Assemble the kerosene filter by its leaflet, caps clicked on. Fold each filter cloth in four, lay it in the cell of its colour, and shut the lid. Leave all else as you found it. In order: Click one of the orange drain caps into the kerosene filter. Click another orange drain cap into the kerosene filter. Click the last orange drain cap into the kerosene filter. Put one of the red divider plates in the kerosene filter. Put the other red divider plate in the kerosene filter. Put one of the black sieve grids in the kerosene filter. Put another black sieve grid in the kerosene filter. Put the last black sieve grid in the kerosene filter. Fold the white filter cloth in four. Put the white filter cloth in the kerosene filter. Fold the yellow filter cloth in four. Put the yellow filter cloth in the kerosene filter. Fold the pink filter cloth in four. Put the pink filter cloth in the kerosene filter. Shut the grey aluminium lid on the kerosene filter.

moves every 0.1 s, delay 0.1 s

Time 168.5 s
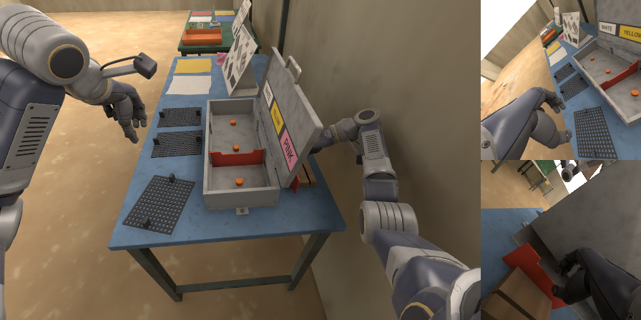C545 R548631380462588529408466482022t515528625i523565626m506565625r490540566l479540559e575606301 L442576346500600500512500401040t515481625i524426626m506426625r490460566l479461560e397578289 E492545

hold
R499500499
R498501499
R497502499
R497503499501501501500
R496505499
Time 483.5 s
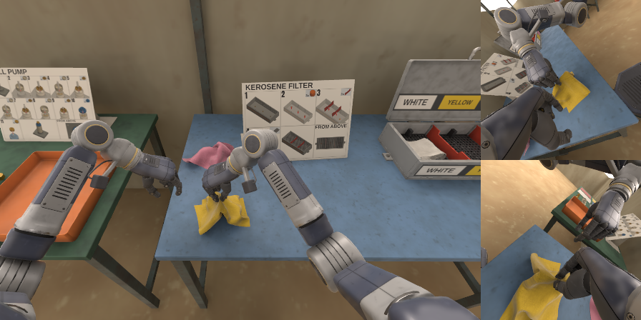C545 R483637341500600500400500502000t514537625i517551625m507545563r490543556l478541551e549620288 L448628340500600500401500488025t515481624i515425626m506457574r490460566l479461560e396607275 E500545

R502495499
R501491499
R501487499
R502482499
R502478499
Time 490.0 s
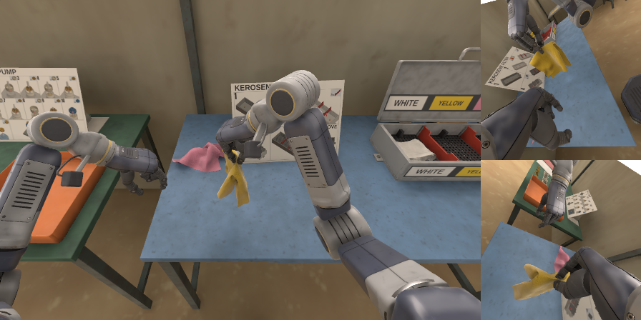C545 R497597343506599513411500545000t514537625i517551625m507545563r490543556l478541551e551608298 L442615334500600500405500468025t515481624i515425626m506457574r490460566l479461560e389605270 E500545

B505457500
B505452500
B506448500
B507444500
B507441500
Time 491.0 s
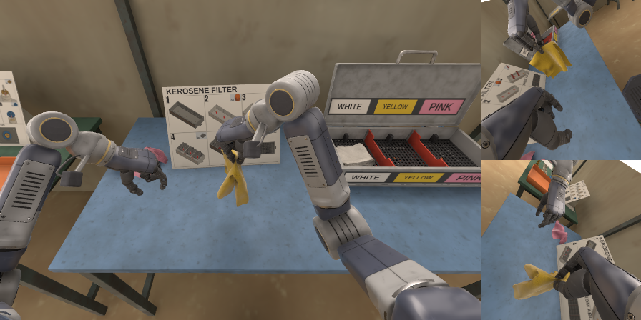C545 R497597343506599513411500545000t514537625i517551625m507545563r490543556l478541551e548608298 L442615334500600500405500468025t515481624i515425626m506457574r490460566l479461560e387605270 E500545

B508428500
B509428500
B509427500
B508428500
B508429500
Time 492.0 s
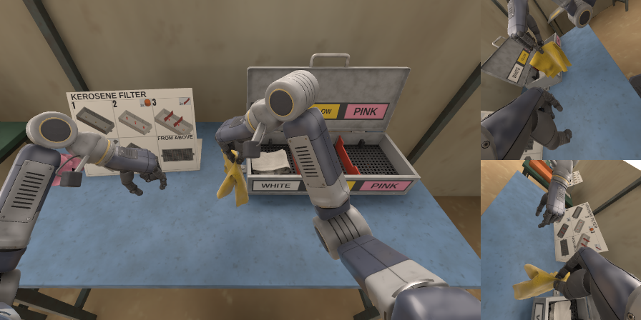C545 R497597343506599512411500545000t514537625i517551625m507545563r490543556l478541551e548608298 L441615334500600500405500468025t515481624i515425626m506457574r490460566l479461560e387605269 E500545

B507445500
B506449500
B505453500
B505458500
B504463500
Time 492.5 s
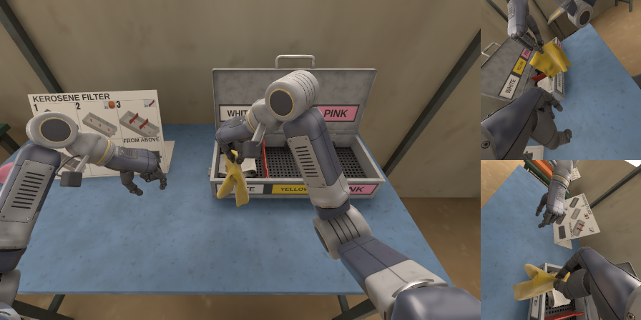C545 R497597343506599512411500545000t514537625i517551625m507545563r490543556l478541551e549608298 L441615334500600500405500468025t515481624i515425626m506457574r490460566l479461560e388605269 E500545

B504468500
B503473500
B502479500
B502485500
B501491500
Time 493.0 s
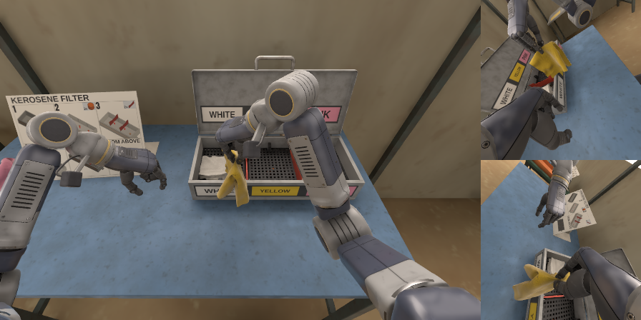C545 R497597343506599512411500545000t514537625i517551625m507545563r490543556l478541551e550608298 L441615334500600500405500468025t515481624i515425626m506457574r490460566l479461560e389605270 E500545

hold
hold
hold
hold
hold
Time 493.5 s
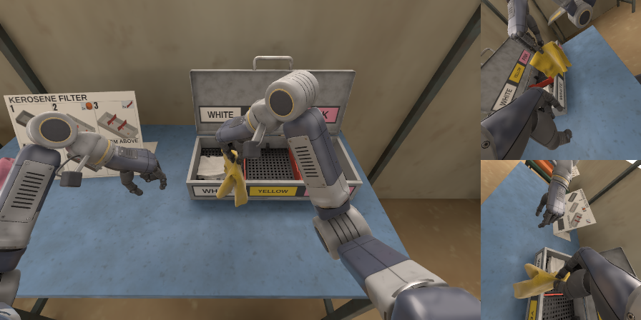C545 R497597343506599513411500545000t514537625i517551625m507545563r490543556l478541551e552608299 L441615334500600500405500468025t515481624i515425626m506457574r490460566l479461560e391605270 E500545

hold
hold
hold
hold
hold
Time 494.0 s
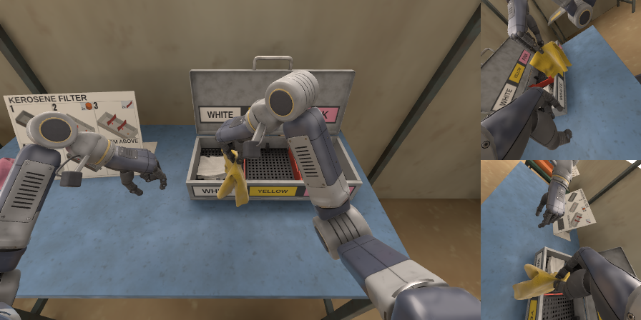C545 R497597343506599513411500545000t514537625i517551625m507545563r490543556l478541551e552608298 L441615334500600500405500468025t515481624i515425626m506457574r490460566l479461560e390605270 E500545

hold
hold
hold
hold
hold
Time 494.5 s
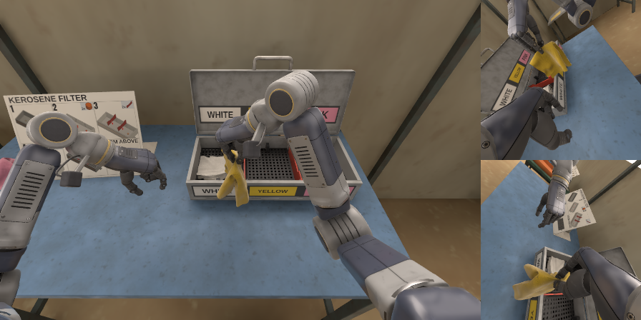C545 R497597343506599513411500545000t514537625i517551625m507545563r490543556l478541551e552608298 L441615334500600500405500468025t515481624i515425626m506457574r490460566l479461560e390605270 E500545

hold
hold
hold
hold
hold
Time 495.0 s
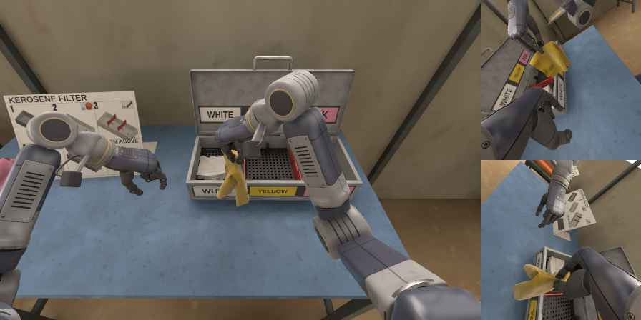C545 R497597343506599513411500545000t514537625i517551625m507545563r490543556l478541551e552608298 L441615334500600500405500468025t515481624i515425626m506457574r490460566l479461560e390605270 E500545

hold
hold
hold
hold
hold
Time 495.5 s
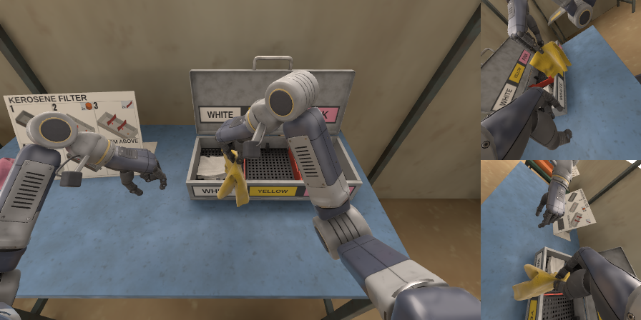C545 R497597343506599513411500545000t514537625i517551625m507545563r490543556l478541551e552608298 L441615334500600500405500468025t515481624i515425626m506457574r490460566l479461560e390605270 E500545

hold
hold
R501499501
R501499504
R500499508
R500500512
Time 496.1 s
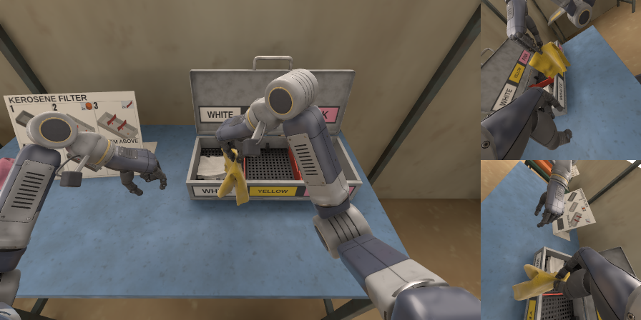C545 R497597344506599512411500545000t514537625i517551625m507545563r490543556l478541551e552608299 L441615334500600500405500468025t515481624i515425626m506457574r490460566l479461560e390605270 E500545

R500500517
R500499521
R500499522
R500499523
R500499523
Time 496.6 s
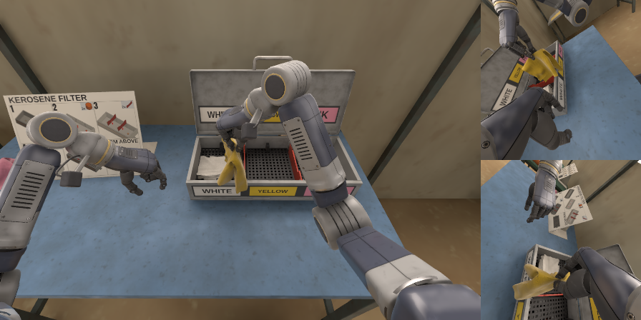C545 R496597354506599512411500545000t514537625i517551625m507545563r490543556l478541551e551604301 L441615334500600500405500468025t515481624i515425626m506457574r490460566l479461560e390605270 E500545

R500500523
R500501523
R500500523
R500501523
R500502522
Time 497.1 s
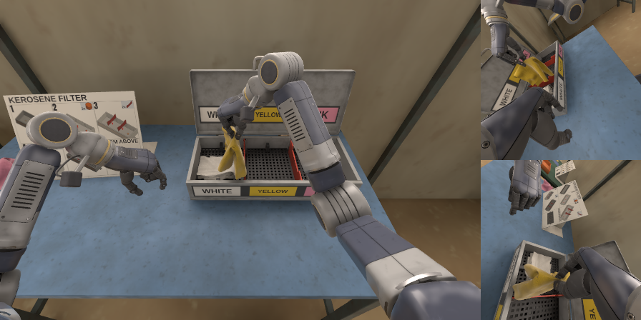C545 R496598369506599512411500545000t514537625i517551625m507545563r490543556l478541551e550598305 L441615334500600500405500468025t515481624i515425626m506457574r490460566l479461560e390605270 E500545

R500502521
R501504520501500501500
R502507517501500502500
R504510513501500502500
R506512509502500503500
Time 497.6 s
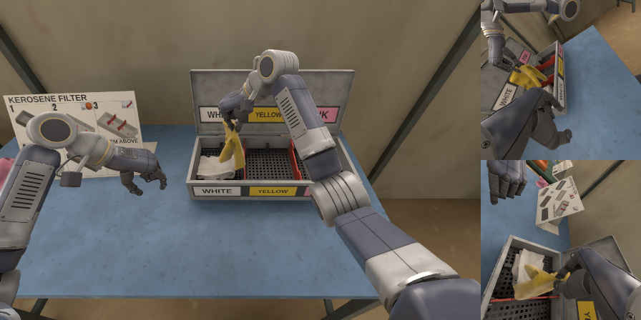C545 R496601380505599512411499545000t514537625i517551625m507545563r490543556l478541551e548592307 L441615334500600500405500468025t515481624i515425626m506457574r490460566l479461560e390605270 E500545

R509515505503500503500
R513516502503499504500
R516516500502499505500
R518516499502499505500
R520516498502498504500
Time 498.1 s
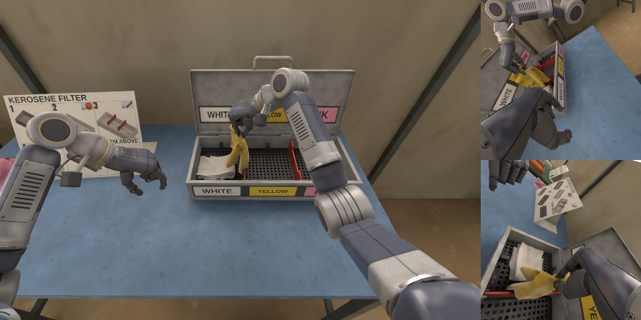C545 R502610382497599516411490544000t514537625i517551625m507545563r490543556l478541551e552599304 L441615334500600500405500468025t515481624i515425626m506457574r490460566l479461560e390605270 E500545

R521514498502498505500
R521514499502499505500
R520515499501499504500
R520515499500499503500
R520515499500499503500
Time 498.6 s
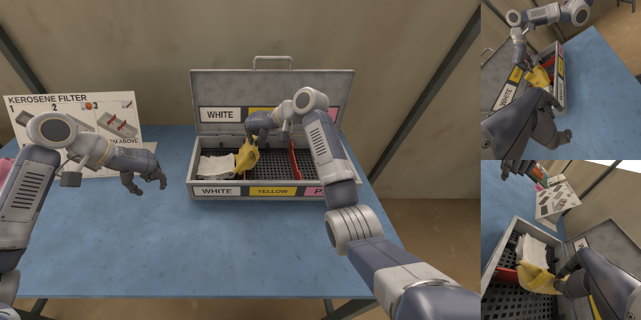C545 R512618382489597520411482541000t514537625i517551625m507545563r490543556l478541551e557607299 L441615334500600500405500468025t515481624i515425626m506457574r490460566l479461560e390605270 E500545

R520516499499499503500
R519516499499499503500
R520516499499499503500
R519515499499499502500
R520515499498499501500
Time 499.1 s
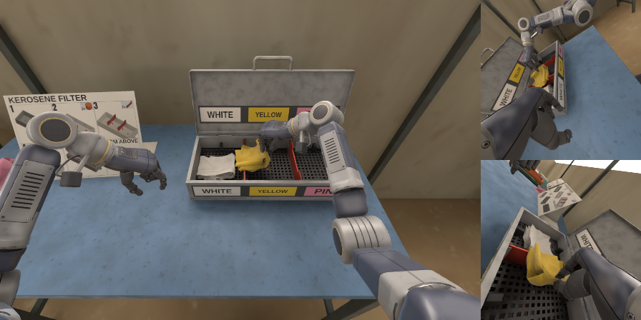C545 R523627382483597518411477539000t514537625i517550625m507545563r490543556l478541551e561611295 L441615334500600500405500468025t515481624i515425626m506457574r490460566l479461560e390605270 E500545

R519514499498499500500
R520514499498499499500
R519514499497499498500
R518513500497499498500
R516511500498499499500
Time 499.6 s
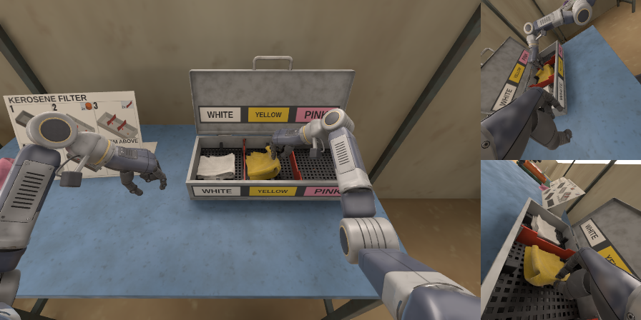C545 R532635382484598514410479539000t514537625i517550625m507545563r490543556l478541551e565611294 L441615334500600500405500468025t515481624i515425626m506457574r490460566l479461560e390605270 E500545

R513508499498499499500
R509505499
R505503499
R503501499
hold
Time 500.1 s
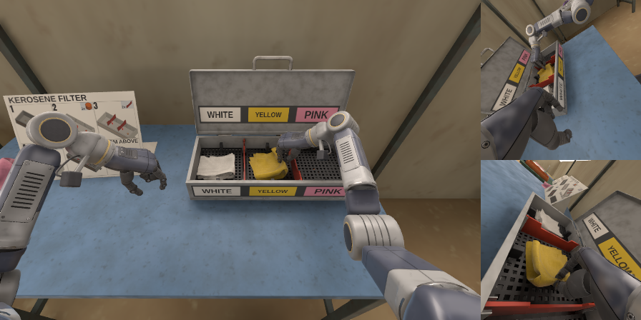C545 R538639382485598510409482538000t514537625i517550625m507545563r490543556l478541551e567610295 L441615334500600500405500468025t515481624i515425626m506457574r490460566l479461560e390605270 E500545

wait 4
R499499499
hold
hold
hold
R500500498499501499500
R500502498499503498500
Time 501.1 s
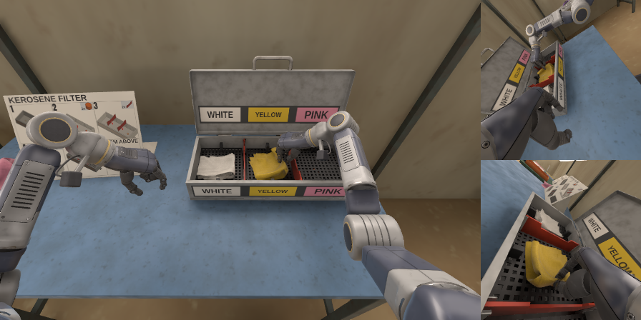C545 R538639382485598510409482538000t514537625i517550625m507545563r490543556l478541551e567609295 L441615334500600500405500468025t515481624i515425626m506457574r490460566l479461560e390605270 E500545

R500503499499504498500
R501503499499503498500
hold
hold
hold
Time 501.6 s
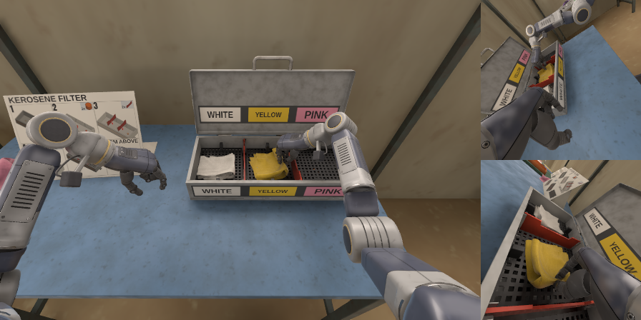C545 R538640382489599509411486543000t514537625i517550625m507545563r490543556l478541551e566610294 L441615334500600500405500468025t515481624i515425626m506457574r490460566l479461560e390605270 E500545

R500499499500501499500t504525490i505476488m500499501
R500498499499501498500t502512495i502490495m500499505r500499502l500499501
R499498499499500498500t501498499i499510501m500498508r500498505l501498505
R499498499499500498500t501492500i498514501m500500506r500498509l501498508
R499498499499500498500t501490500i498513499m499500506
R500496499499500498500t500493500i499507499m500500502
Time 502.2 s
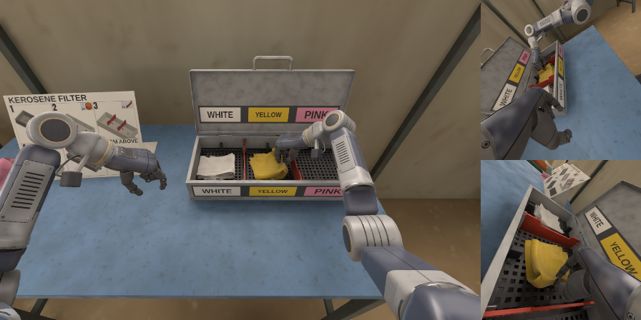C545 R538640382492599508411489544000t515535624i516558626m507544570r491540561l479539556e566610295 L441615334500600500405500468025t515481624i515425626m506457574r490460566l479461560e390605270 E500545

R500494499499500498500t500498500m500500502r500500502
R500492499500500498500i500500501m500500502
R500491499
R500491498i500499500
R500487497499500499500
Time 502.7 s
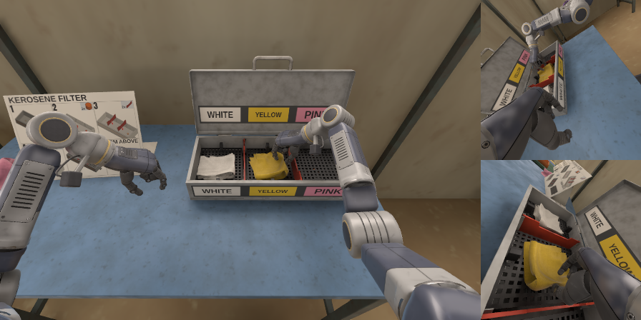C545 R538637382495600506410493544010t515529624i515565626m506544574r491540566l479539559e566608296 L441615334500600500405500468025t515481624i515425626m506457574r490460566l479461560e390605270 E500545

R500482495
R500476491
R500473487500499500500
R500473481e507500498
R500475477500499500500
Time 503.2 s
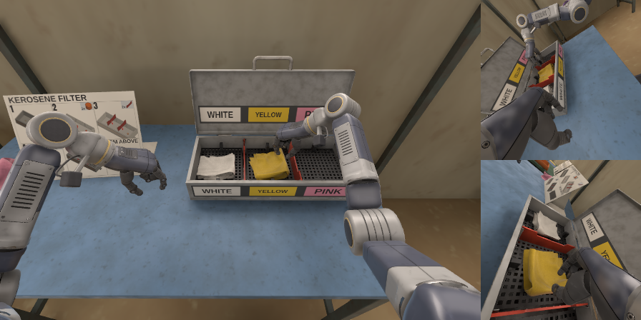C545 R538627378496600506410494543010t515529624i515564625m506544574r491540566l479539559e567607297 L441615334500600500405500468025t515481624i515425626m506457574r490460566l479461560e390605270 E500545

R501480473
R500485470499499500500
R500490468499498500500
R500493466
R501495465500499500500
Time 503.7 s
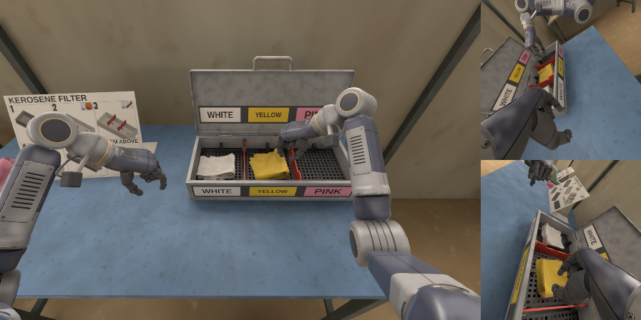C545 R537617364496600506409494541010t515529624i515564625m506544574r491540566l479539559e569612292 L441615334500600500405500468025t515481624i515425626m506457574r490460566l479461560e390605270 E500545

R501496467500498500500
R500497472
R500498477
R501499484
R501499491e506501497
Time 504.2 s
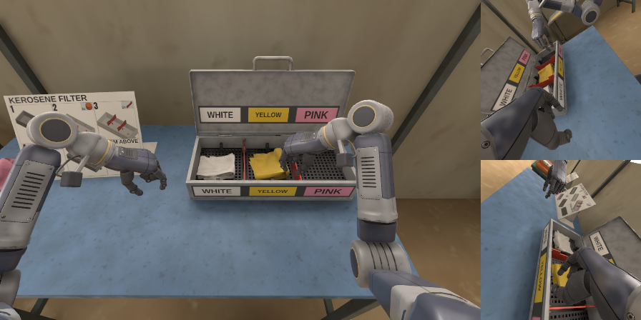C545 R537615348496600506408494540010t515529624i515564625m506544574r491540566l479539559e570619285 L441615334500600500405500468025t515481624i515425626m506457574r490460566l479461560e390605270 E500545

R500499495499499500500
hold
hold
hold
B500501500
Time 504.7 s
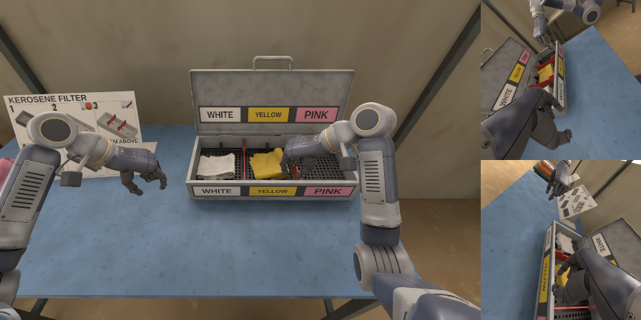C545 R537615345496600505408495539010t515529624i515564625m506544574r491540566l479539559e571620284 L441615334500600500405500468025t515481624i515425626m506457574r490460566l479461560e390605270 E500545

B500505500
B499510500
B499516500
B498522500
B498527500
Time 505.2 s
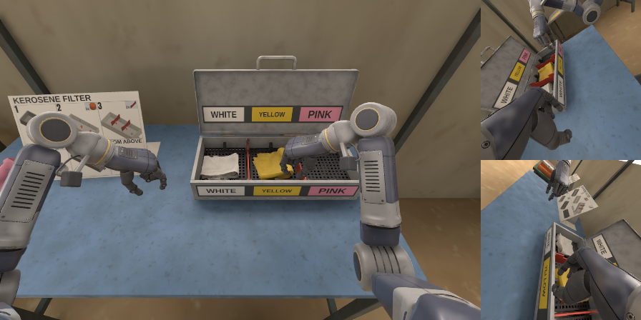C545 R536615346496600505408494539010t515529624i515564625m506544574r491540566l479539559e571620284 L441615334500600500405500468025t515481624i515425626m506457574r490460566l479461560e391605270 E500545

B498531500
B498535499
B497540499
B496545500
B496549500
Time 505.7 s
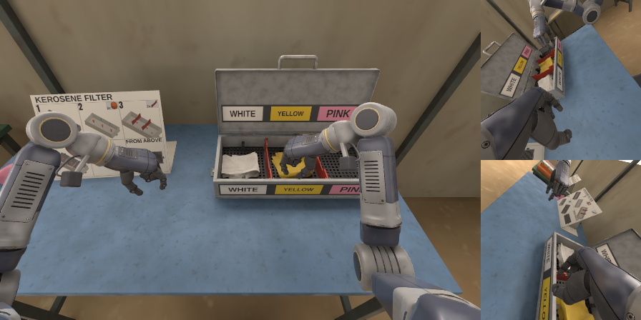C545 R536615345496600505408494539010t515529624i515564625m506544574r491540566l479539559e573620284 L441615334500600500405500468025t515481624i515425626m506457574r490460566l479461560e392605270 E500545

B496553499
B496556499
B496559500
B495562500
B495565499
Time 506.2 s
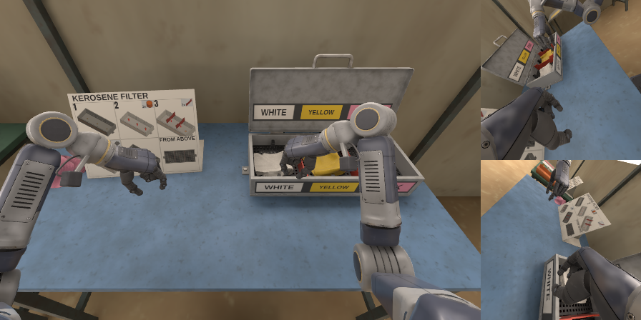C545 R537615346496600505408495539010t515529624i515564625m506544574r491540566l479539559e574620284 L441615334500600500405500468025t515481624i515425626m506457574r490460566l479461560e393605270 E500545

B495567499
B495568500
B495569500
B495570499
B495571499
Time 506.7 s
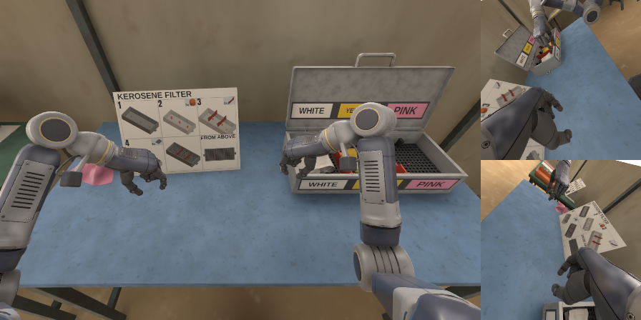C545 R537615346496600505408495539010t515529624i515564625m506544574r491540566l479539559e575620284 L441615334500600500405500468025t515481624i515425626m506457574r490460566l479461560e394605270 E500545

B495571499
B495571499
B495570499
B495569500
B495568500
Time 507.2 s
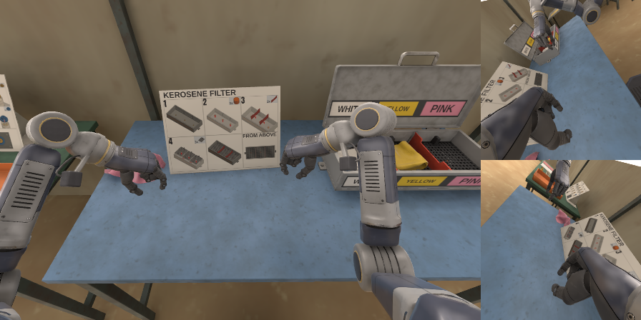C545 R537615346496600505408495539010t515529624i515564625m506544574r491540566l479539559e575620284 L441615334500600500405500468025t515481624i515425626m506457574r490460566l479461560e394605270 E500545

B495566499
B495563499
B495560500
B496558500
B496554499
